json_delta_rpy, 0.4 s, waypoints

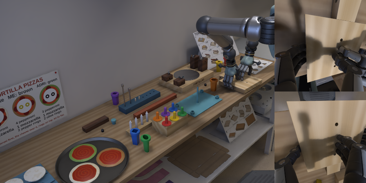R 415 -197 41, 1 23 -97, 6 97 23, 92, tips 0 -60 144, 23 53 146, 0 50 147, -23 53 147. L 424 -83 41, -1 -31 -95, -5 -95 31, 71, tips 0 42 144, 23 -46 147, 0 -46 147, -23 -46 146. Base. Camera -507 1504 949, 68 -56 -47, -66 -75 -8

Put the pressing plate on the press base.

{"right": {"position": {"x": 0.6, "y": 8.3, "z": 6.3}, "rotation": {"roll": 0.6, "pitch": -0.2, "yaw": 0.3}, "grip": 0.62, "thumb": {"thumb_x": 0.0, "thumb_y": 25.6, "thumb_z": 0.7}, "index": {"index_x": 0.0, "index_y": 0.8, "index_z": 0.0}, "middle": {"middle_x": 0.0, "middle_y": 10.1, "middle_z": -0.9}, "ring": {"ring_x": 0.0, "ring_y": -0.4, "ring_z": -0.1}}, "left": {"position": {"x": -1.8, "y": -8.9, "z": 7.0}, "rotation": {"roll": -0.9, "pitch": 0.0, "yaw": -0.2}, "grip": 0.45, "thumb": {"thumb_x": 0.0, "thumb_y": 7.2, "thumb_z": 0.1}, "index": {"index_x": 0.0, "index_y": 12.5, "index_z": 0.2}, "middle": {"middle_x": 0.0, "middle_y": 13.6, "middle_z": -0.6}, "ring": {"ring_x": 0.0, "ring_y": 14.0, "ring_z": -0.3}}, "base": {"forward": -0.1, "left": 0.0, "turn_left": 0.0}}
